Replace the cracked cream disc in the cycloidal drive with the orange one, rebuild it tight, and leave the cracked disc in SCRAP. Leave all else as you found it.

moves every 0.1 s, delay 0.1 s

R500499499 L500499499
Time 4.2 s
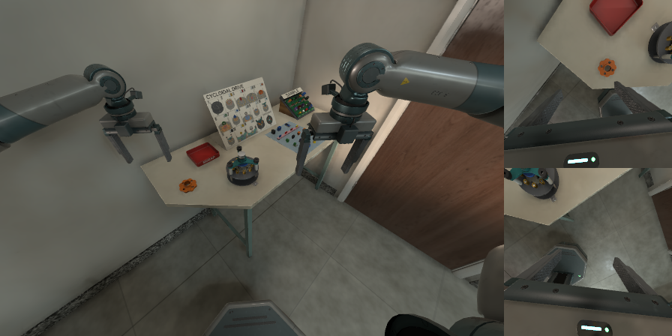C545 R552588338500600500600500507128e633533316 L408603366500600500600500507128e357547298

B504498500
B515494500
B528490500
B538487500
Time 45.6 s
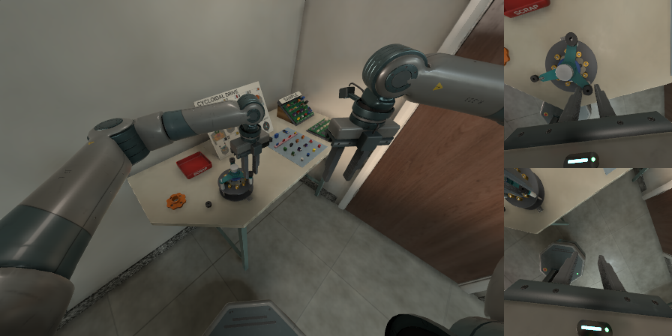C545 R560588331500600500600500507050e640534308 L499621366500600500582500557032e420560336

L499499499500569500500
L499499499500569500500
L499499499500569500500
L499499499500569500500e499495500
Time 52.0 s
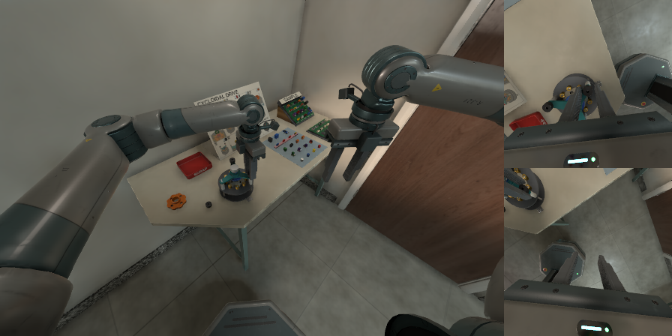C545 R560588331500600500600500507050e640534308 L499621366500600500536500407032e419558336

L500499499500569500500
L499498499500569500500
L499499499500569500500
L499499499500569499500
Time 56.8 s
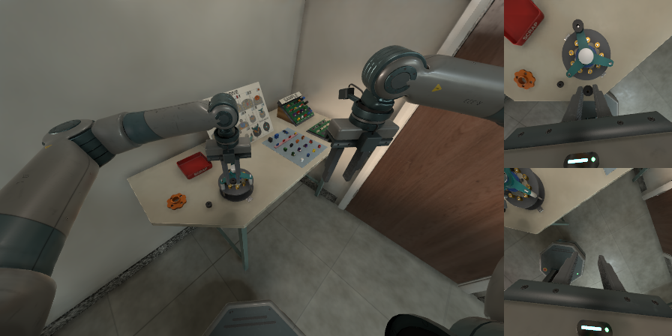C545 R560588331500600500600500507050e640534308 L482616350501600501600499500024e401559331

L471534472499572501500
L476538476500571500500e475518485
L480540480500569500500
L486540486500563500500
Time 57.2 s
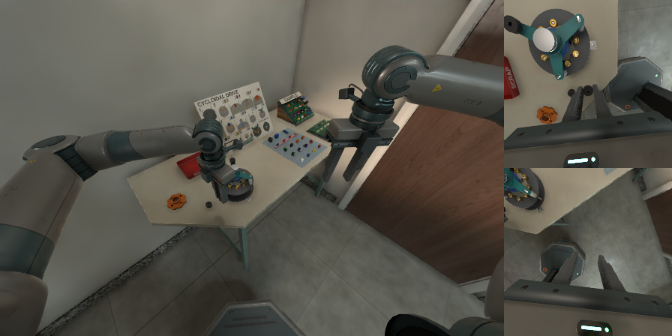C545 R560588331500600500600500507050e640534308 L473628340500600500564500423024e390565325

L492537491500555500500
L496532496500537500500
L498526498500519500500
L499518499
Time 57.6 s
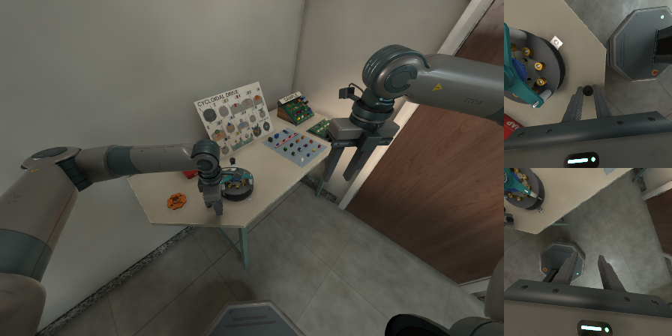C545 R560588331500600500600500507050e640534308 L470641337500600499508499400024e387571322

L500511499
hold
L500501499
hold
hold
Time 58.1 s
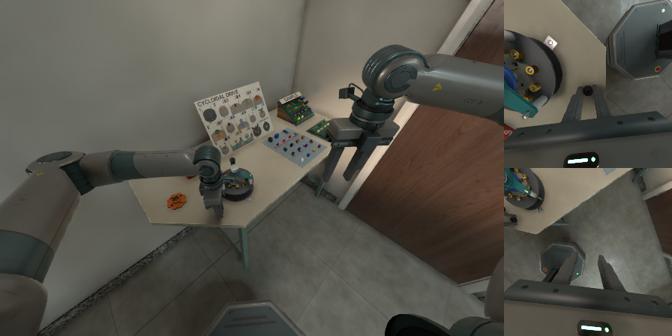C545 R560588331500600500600500507050e640534308 L470645338500600500506500400024e387574321

L499500499500500500513
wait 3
L500499499
hold
hold
L500496499
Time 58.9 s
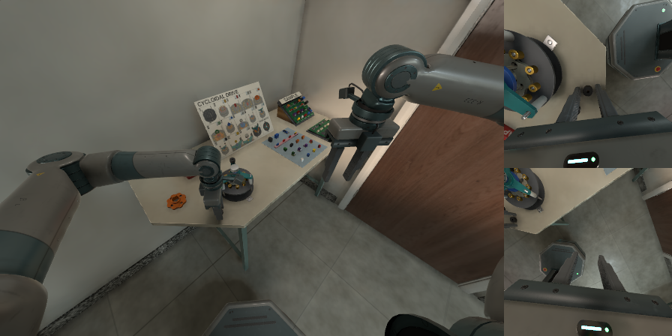C545 R560588331500600500600500507050e640534308 L470645337500600500506500400037e387574321

L499492499
L499486499
L499481500501502499500
L500473501500513499500
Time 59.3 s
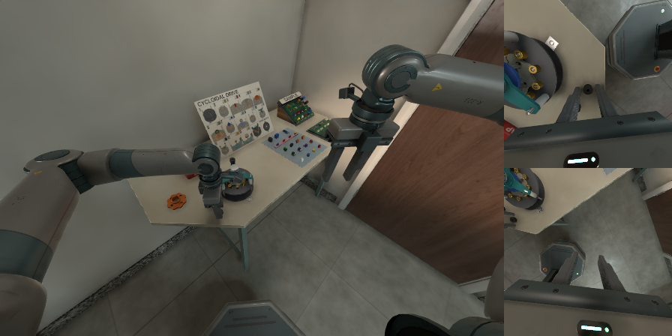C545 R560588331500600500600500507050e640534308 L470643337500600500506500400037e387573321

L501466503500527500500
L502456511500541500500
L504451518500550500500e508462509
L505451529500555500500
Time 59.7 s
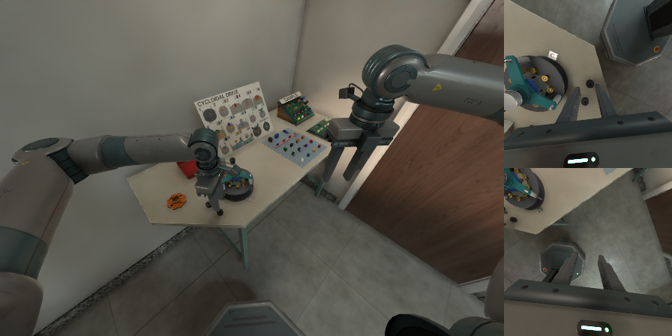C545 R560588331500600500600500507050e640534308 L470630340500600500471500404037e387566323

L507455536500556500500
L508462542500555500500
L509468546501554500500
L510475549501554500500
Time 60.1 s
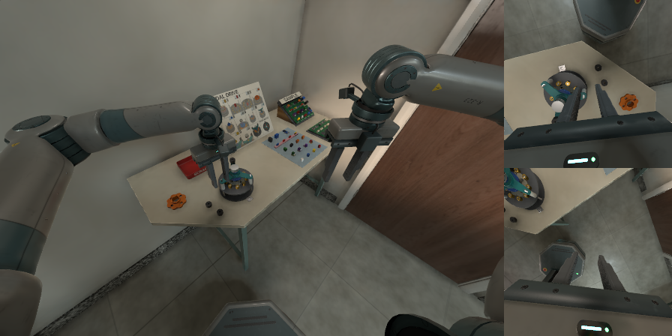C545 R560588331500600500600500507050e640534308 L473615353500600499417500444037e391554326

L510480551501554500500
L510487552501553500500
L510493553501552499500e532496512
L509503549501549499500e532498511
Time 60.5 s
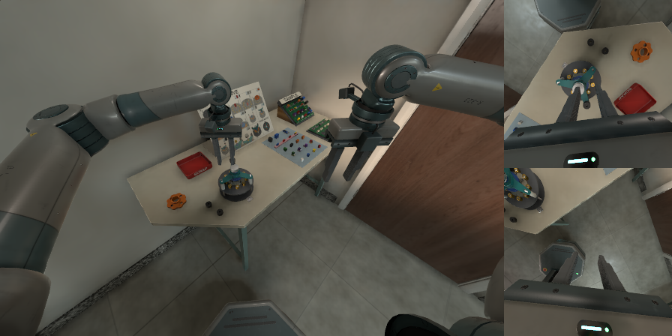C545 R560588331500600500600500507050e640534308 L477608372500600499400500506037e401550331

L507513543502545500500
L505522530502533500500
L502527516502518500500
L500527505
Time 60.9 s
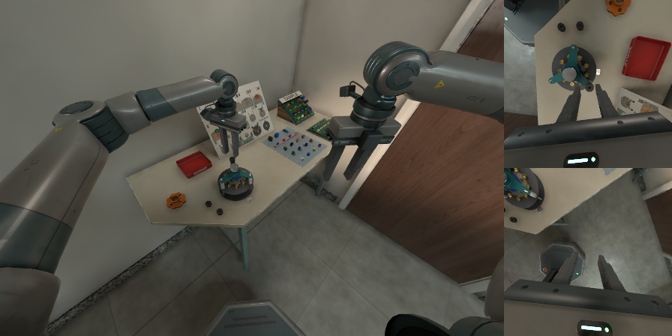C545 R560587331500600500600500507050e640534308 L480612386500600499415501553037e411549334

L499523500
L499516499
L499510499
hold
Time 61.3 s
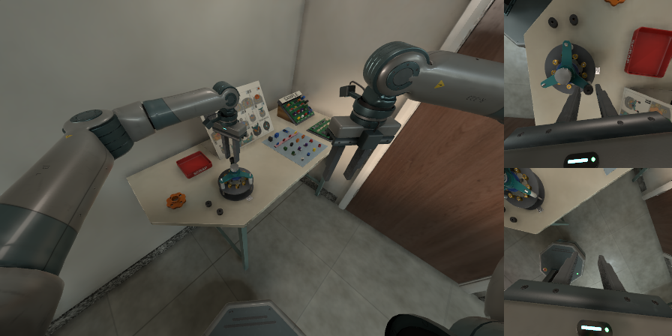C545 R560587331500600500600500507050e640534308 L480619386500600500417500555037e412554334

hold
hold
L499499499500496500463
L499499499500477500500
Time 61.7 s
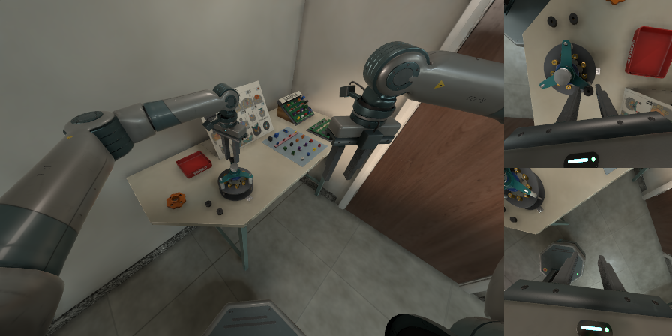C545 R560587331500600500600500507050e640534308 L480621386500600500417500555034e412555334

L500500499500454500500
L500500499500438500500
L499500499500432500500e503502501
L499500499500431500500
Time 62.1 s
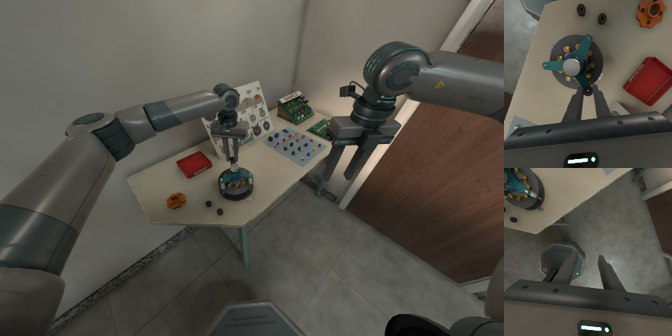C545 R560587331500600500600500507050e640534308 L480621387500600500400500504023e412556334

L499500499500431500500
L499500499500431500500
L499500499500431500500e503502501
L499500499500430500500
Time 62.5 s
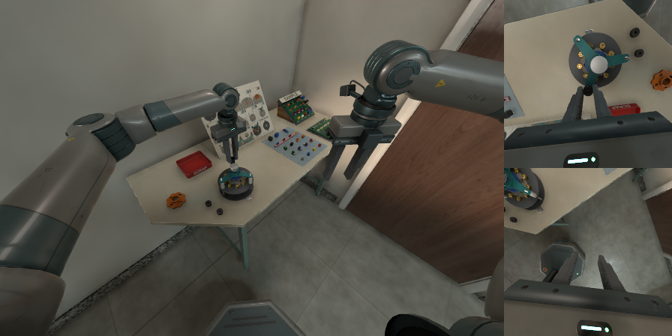C545 R560586331500600500600500507050e640533308 L480620387500600500431500427023e412556334

L499500499500430500500
L499500499500431500500
L499500499500431500500e500502499
L499500499500431500500
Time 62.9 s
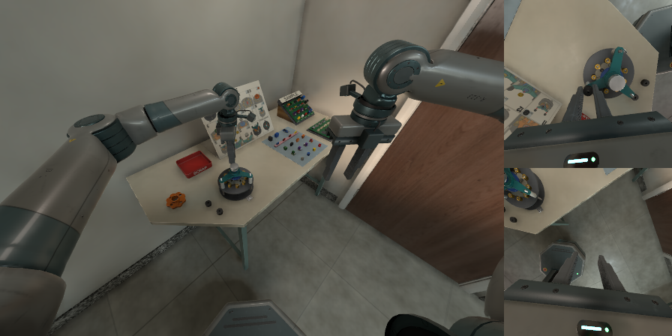C545 R560586331500600500600500507050e640533308 L480620387500600500499500400023e412557334

L499500499500431500500
L499500498500431500500
L499500498500431500500e501503500
L499500498500430500500
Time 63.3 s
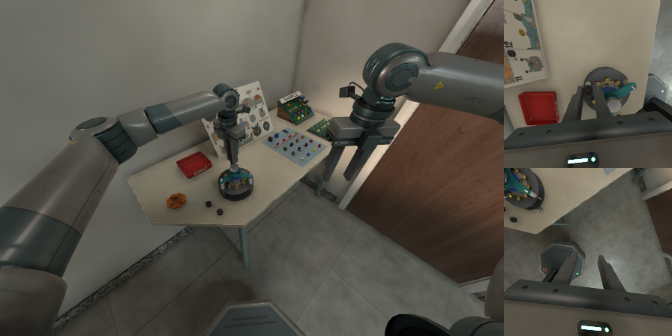C545 R560587331500600500600500507050e640534308 L480621387500600500581500442023e412559334

L499500498500430500500
L499500498500431500500
L499500498500431500500e503504501
L499500498500431500500
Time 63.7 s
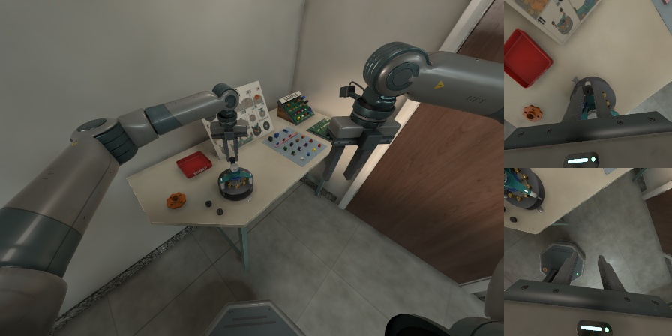C545 R560587331500600500600500507050e640534308 L479621387500600500597500523023e412560334

L499500498500431500500
L500500498500431500500
L500500498499431500500e503504500
L500500498499434500500
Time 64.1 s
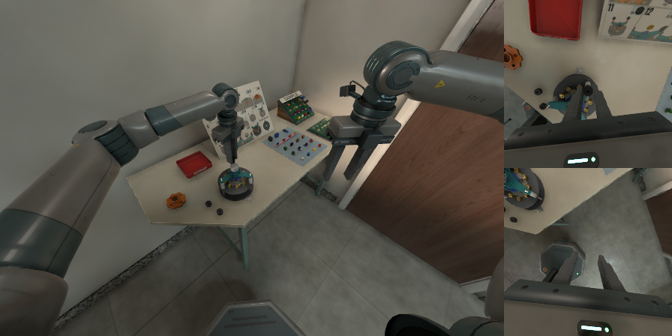C545 R560587331500600500600500507050e640534308 L479620387500600501546499589023e412561334

L500500498499469500500e500490500
L500500498500515500510
L500500498500551500509
L499499499500565500500e502496501
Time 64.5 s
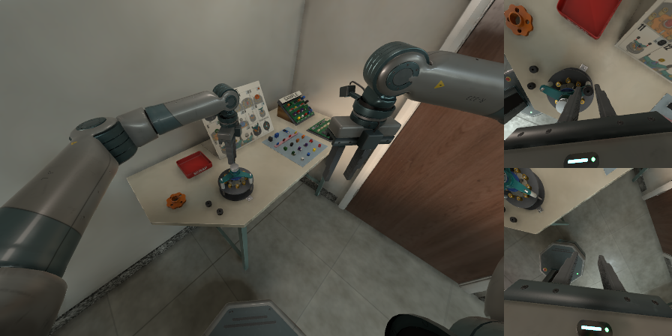C545 R560587331500600500600500507050e640534308 L480621387500600500524500597033e412559334

L498498499500569500500
L498498499500569500500
L499498499500569500500e501497500
L500499499500569500500
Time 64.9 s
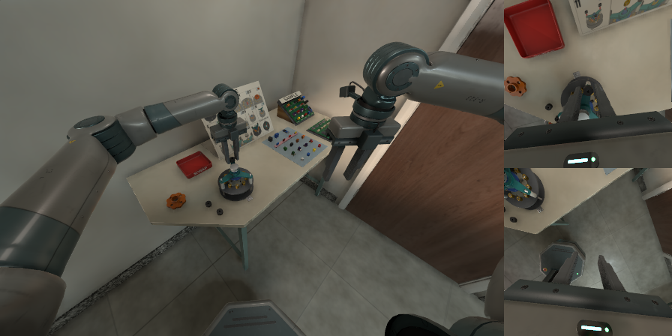C545 R560587331500600500600500507050e640534308 L479621386500600500588500547032e412558334

L500499500500569500500
L499500499500569500500e504498502
L499499499500569500500
L499499499500570500500
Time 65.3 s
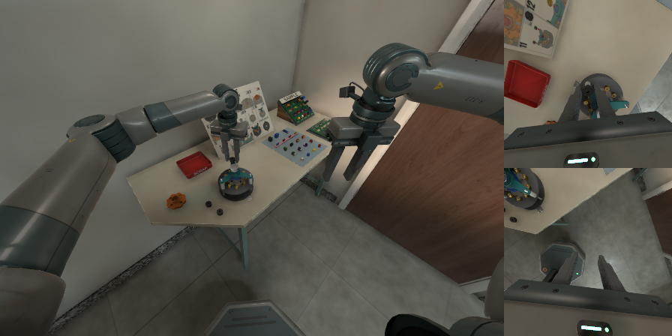C545 R560587331500600500600500507050e640533308 L480621387500600500594500465032e412557334

L499498499500570500500e503497501
L499498499501569500500
L499499499501569500500
L499499498500569500500
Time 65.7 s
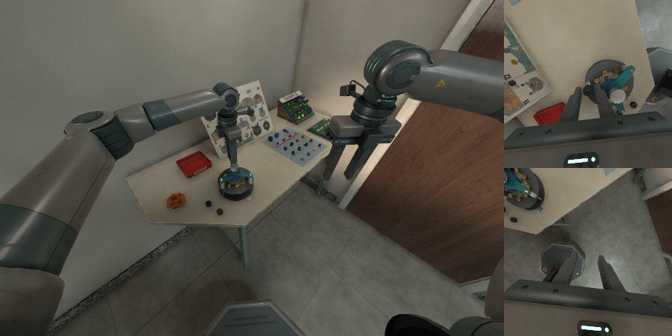C545 R560587331500600500600500507050e640533308 L480620387500600500535500406032e412555334

L499500499500569500500e503498501
L499499499500569500500
L499499499501569500500
L500499499500569499500
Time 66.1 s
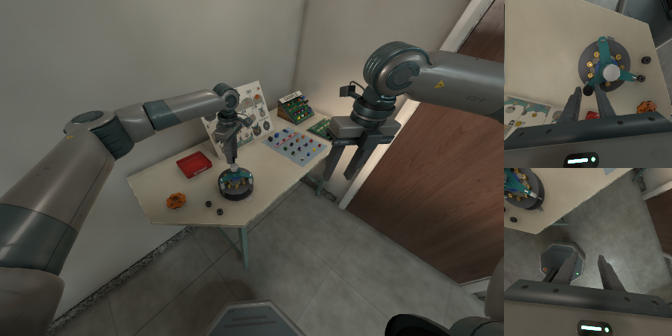C545 R560587331500600500600500507050e640534308 L479621387500600500462500408032e412555334

L499499499500569499500e502500501
L499499499500569500500
L499499499501569500500
L500499498501569500500e502499501
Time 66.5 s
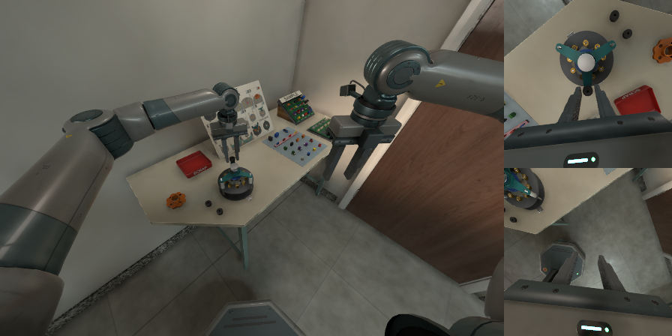C545 R560586331500600500600500507050e640533308 L479620387500600500402500478032e412554334

L500499499500569499500
L499499499500555500500
L499499499500532500500
hold
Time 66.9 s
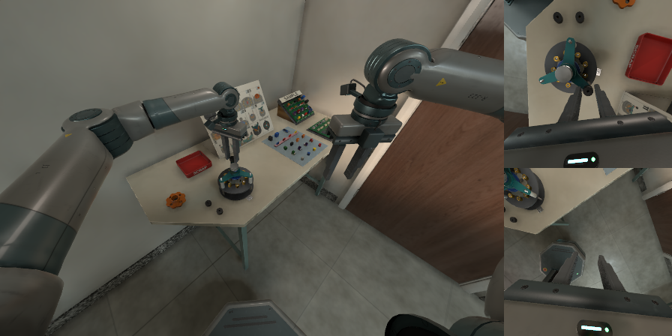C545 R560586331500600500600500507050e640533308 L480620387500600500414500551032e412554334

hold
hold
L499499499500496499468
L499499499500476499500
L499499499500453500500e503500501
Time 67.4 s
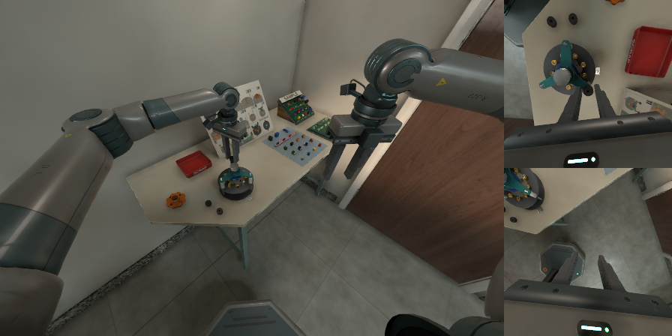C545 R560586331500600500600500507050e640533308 L480620387500600500416500555024e412554334

L499499499500437500500
L499499499500432500500
L499499499500431500500e503501501
L499499499500431500500
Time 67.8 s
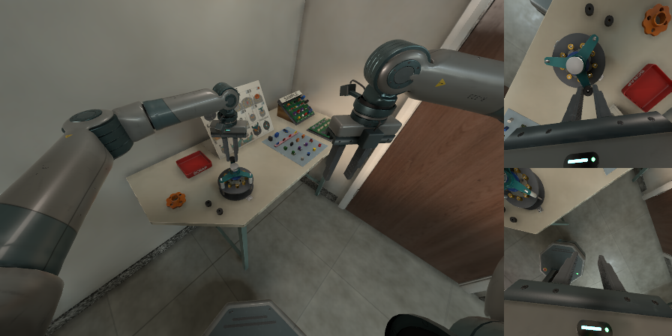C545 R560586331500600500600500507050e640533308 L479620387500600500400500493023e412554334

L499499499500431500500
L499499499500431500500e503501501
L499499499500431500500
L499499499500431500500
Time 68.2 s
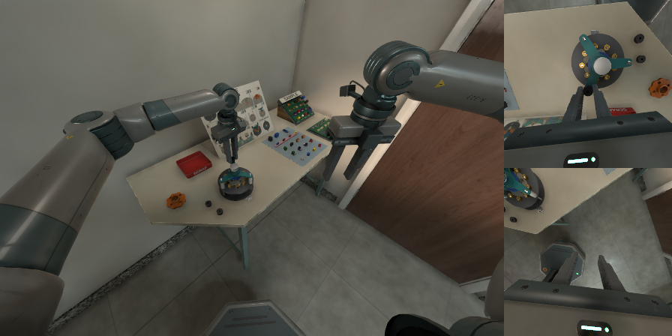C545 R560587331500600500600500507050e640533308 L479620387500600500440500420023e412555334

L499499499500431500500
L499499499500431500500e503502501
L499499499500431500500
L499499499500430500500
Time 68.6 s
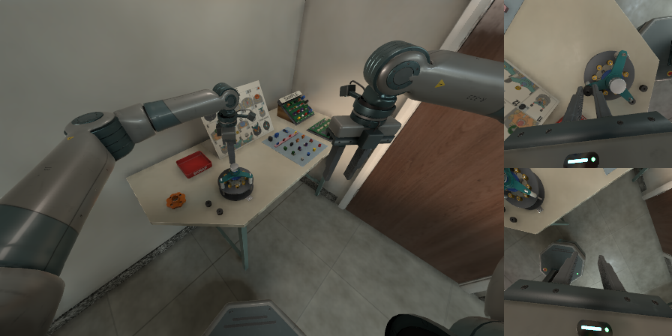C545 R560587331500600500600500507050e640533308 L480620387500600500520500402023e412556334

L499499499500430500500e503502501
L499499499500431500500
L499499499500431500500
L499499499500431500500e502503500
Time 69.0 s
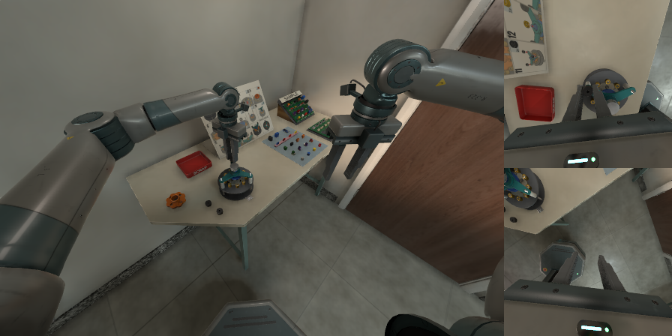C545 R560586331500600500600500507050e640533308 L480620387500600500587500451023e412555334

L499499499500431500500
L499499499500431500500e503501501
L499499499500430500500
L499499499500430500500
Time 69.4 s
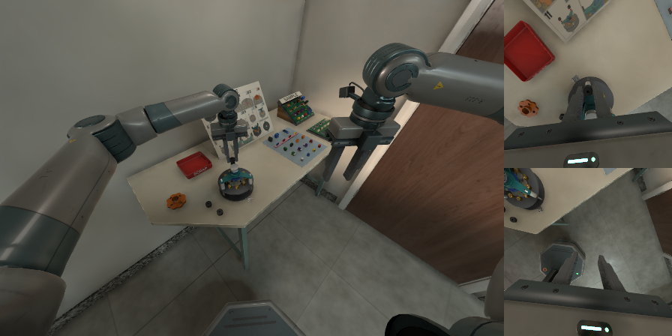C545 R560587331500600500600500507050e640534308 L480621387500600500594500533023e412557334

L499499499500431500500e503502501
L499499499500431500500
L499499499500434500500
L499499499500469500500
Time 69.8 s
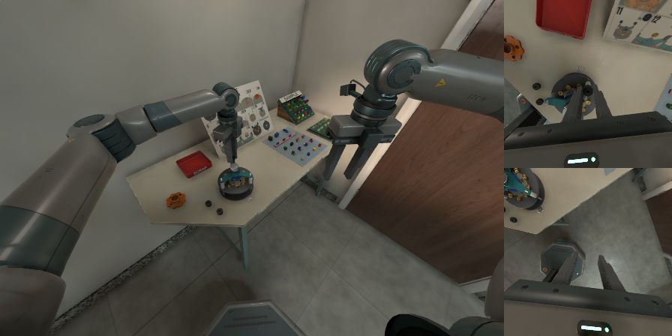C545 R560586331500600500600500507050e640533308 L479620387500600500537500593023e412557334

L499499499500515500510
L499499499500551500509e501497500
L499499498500565500500
L499498498500569500500
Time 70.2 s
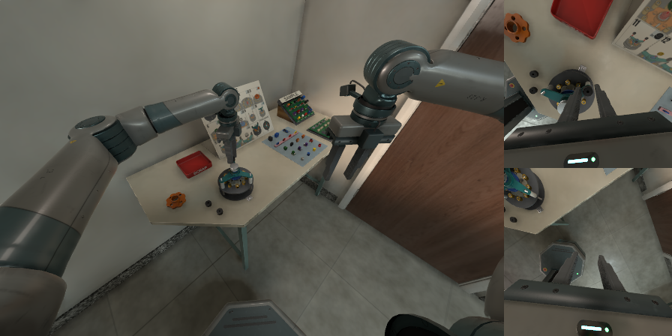C545 R560587331500600500600500507050e640533308 L479620387500600500533500594033e412558334

L500499498500569500500e503499501
L500499499500569500500
L500499499500569500500e503497501
L499499499500570500500
